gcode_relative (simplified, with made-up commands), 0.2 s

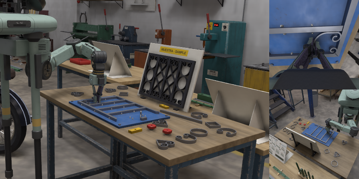R 433 -245 874, -2 4 -100, -96 29 3, 4. Base. Camera -916 -1557 1359, 77 60 -22, 62 -78 4

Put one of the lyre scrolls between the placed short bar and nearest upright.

G91 G1 X0.1 Y0.8 Z-2.9 A-1.4 B0.4 C0.0 S0.0
